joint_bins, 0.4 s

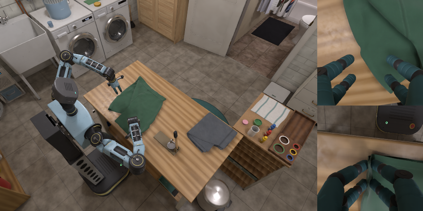R joints 114 84 -124 144 83 -81 -37, 301 -259 33, -1 1 -100, -13 99 1, 0, tips 19 -8 132, 19 8 133, -19 5 132, -19 -10 133. L joints 127 36 -120 114 -75 72 -36, 450 127 134, 16 3 -99, -25 -97 -7, 49, tips 19 33 131, 19 -33 131, -19 -32 131, -19 33 131. Torso joints 668. Base. Camera -21 -810 1334, 41 40 -82, 70 -71 1

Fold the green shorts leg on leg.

128 128 128 128 128 128 128 0 128 128 128 128 128 128 128 128 128 128 128 128 133 129 122 154 137 120 203 113 128 128 128 128 128 128 128 128 128 128 128 128 128 128 128 128
